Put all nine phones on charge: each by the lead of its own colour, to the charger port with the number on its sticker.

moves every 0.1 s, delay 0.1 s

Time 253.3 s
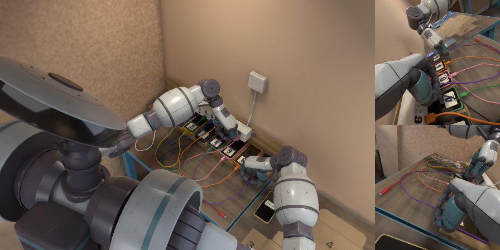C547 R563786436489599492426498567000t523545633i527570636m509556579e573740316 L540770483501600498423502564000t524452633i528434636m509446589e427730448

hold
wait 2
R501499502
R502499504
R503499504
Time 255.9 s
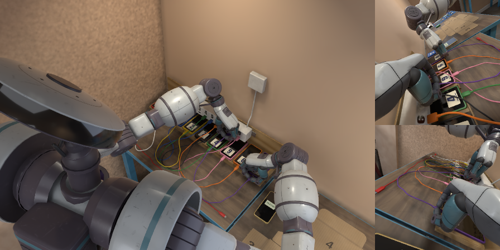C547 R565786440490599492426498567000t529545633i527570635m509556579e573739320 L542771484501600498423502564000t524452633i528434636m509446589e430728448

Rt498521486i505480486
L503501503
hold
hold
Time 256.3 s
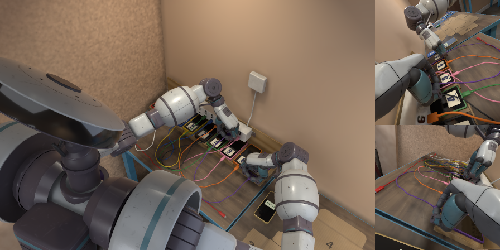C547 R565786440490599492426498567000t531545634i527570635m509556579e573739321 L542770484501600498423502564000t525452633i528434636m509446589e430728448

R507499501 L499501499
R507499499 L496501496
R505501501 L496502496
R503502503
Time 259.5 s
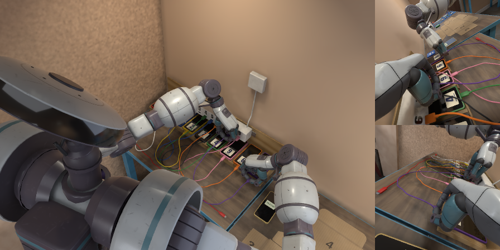C547 R564786438490599492426498567000t531545633i527570635m509556579e573739318 L541771483501600498423502563000t524452633i528434636m509446589e428729448

hold
hold
L500499500498500501500
L500498500496501503500
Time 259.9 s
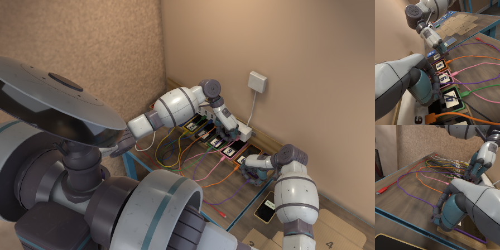C547 R564786438490599492426498567000t531545633i527570635m509556579e573739318 L541771483501600498423502563000t524452633i528434636m509446589e428729448

L501497500495501503500t501495498i501506497m500500498
L501497500496500503500
L502498502498500502500
L503500503t501493497i501507496m500500498
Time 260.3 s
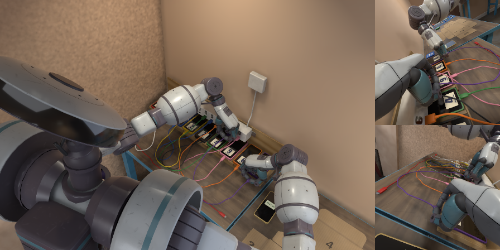C547 R564786438490599492426498567000t531545633i527570635m509556579e573739318 L541770483497600492423503564000t524452633i528434636m509445587e432726448

L503501502
Lt501492496i501508495m500500498
L501499501i502509495m500500497
L500498502t501491496m500500496
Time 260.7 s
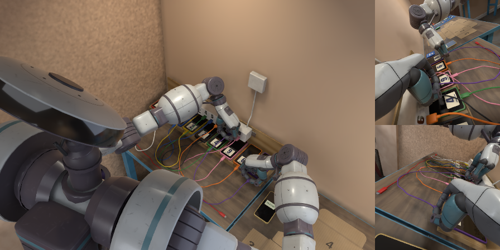C547 R564786438490599492426498567000t531545633i527570635m509556579e573739318 L542771484497600491423503564000t524452633i528434636m509445585e434725449

L500497502t501493497i502508496m500500496
L500497502m500499497
L500499501i501508495m500499497
L501501500t501492496
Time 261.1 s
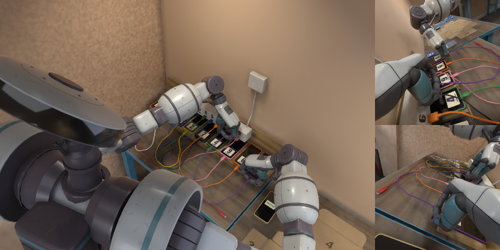C547 R564786438490599492426498567000t531545633i527570635m509556579e573739318 L542770484497600492423503564000t524452634i529434637m509445580e434725449

L502502500
L502502500
L502500501t501490495i501510494
L502499502t502488494i502511493
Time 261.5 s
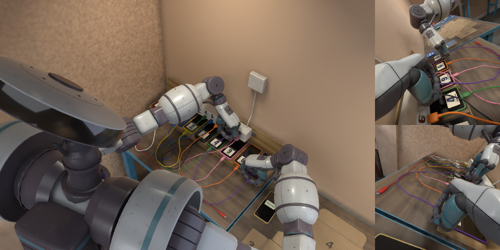C547 R564785438490599492426498567000t531545633i527570635m509556579e573739318 L542771484497600492423503564000t524452634i528434637m509444579e434725449

Lt502487493i503513492
L502499502t502486492i502514490
Lt501485491i501515490
Lt502484491
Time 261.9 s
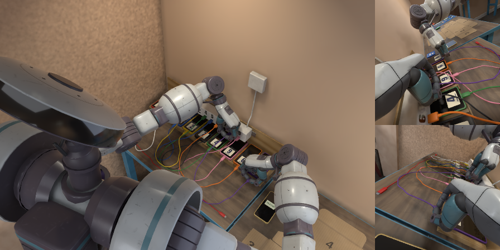C547 R564785438490599492426498567000t531545633i527570635m509556579e573739318 L542770485497600492423503564000t525452634i529435637m509444579e434724449

hold
hold
L504500502501502499500
L505500502502504498500
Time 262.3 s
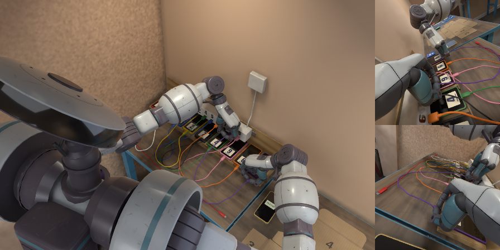C547 R564785438490599492426498567000t531545633i527570635m509556579e573739318 L542770484497600492424503564000t524452634i528434637m509444579e434724449

L507499502503506497500
L508499502504506496500
L508499502503504497500
hold
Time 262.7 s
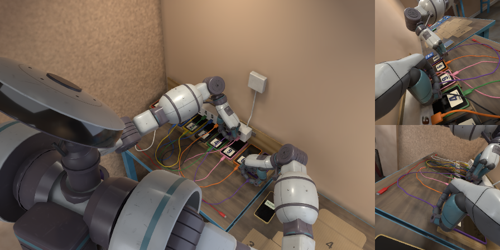C547 R564785438490599492426498567000t531545633i527570635m509556579e573739318 L543770485501600496429503570000t525452634i528435637m509444579e435724449

Lt501485492i502514491
Lt501488494i502511493m500500501
Lt500491495i501509494m500500502
Lt499493497i499506496m500501504
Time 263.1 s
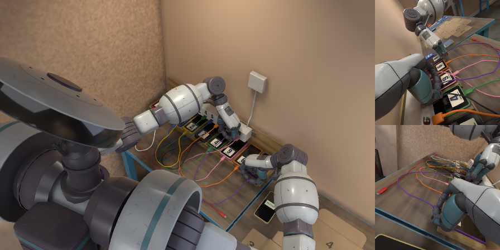C547 R564785438490599492426498567000t531545633i527570635m509556579e573739318 L544770485501600497429503570000t527452634i530435637m509444579e435724449

Lt498494497i499505497m500501505
L506499503500501500500i500506496m500501505
L508499505t498493497
L510499508501502499500t498492496i501507495m500500502
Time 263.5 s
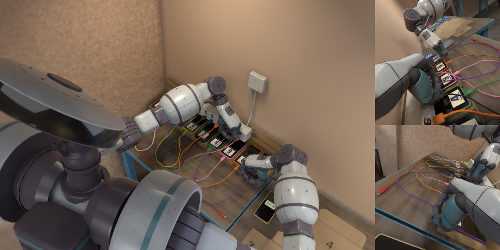C547 R564785438490599492426498567000t531545633i527570635m509556579e573739318 L544770485501600497430503571000t527453634i528434637m509446585e435724449

L510501509
L508501508t497492496i502508495
L508500508500500500500t497491496i502509495
Lt497490495
